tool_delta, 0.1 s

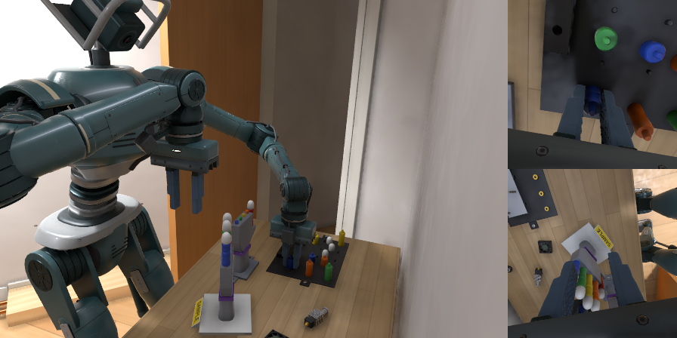R -116 295 663, 0 100 0, -93 0 38, 35. L 114 572 922, 0 100 0, 92 0 -40, 18. Base. Camera 596, 1 32 95, 100 -3 0

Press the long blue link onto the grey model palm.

R500500500 L500500500500500500482 B500500500
